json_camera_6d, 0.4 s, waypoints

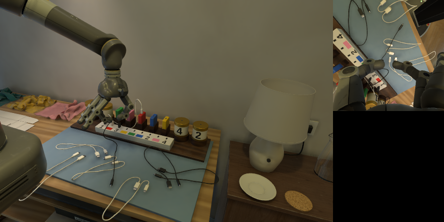R -209 38 831, -4 95 32, -81 16 -57, 18, tips 0 -22 158, 30 124 157, 0 20 160, -30 125 157. Base. Camera 627, 4 -89 -45
{"arm": {"position": [-0.209, 0.038, 0.831], "rotation": [0.587, 0.280, -0.759, -0.809, 0.163, -0.565], "gripper": 0.018, "thumb": [0.000, -0.022, 0.158], "index": [0.030, 0.124, 0.157], "middle": [0.000, 0.020, 0.160], "ring": [-0.030, 0.125, 0.157]}, "base": [0.000, 0.000, 0.000]}

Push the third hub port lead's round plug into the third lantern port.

{"arm": {"position": [-0.208, 0.105, 0.769], "rotation": [0.299, 0.132, -0.945, -0.952, -0.028, -0.305], "gripper": 0.018, "thumb": [0.000, -0.022, 0.158], "index": [0.030, 0.124, 0.157], "middle": [0.000, 0.020, 0.160], "ring": [-0.030, 0.124, 0.158]}, "base": [0.000, 0.000, 0.000]}
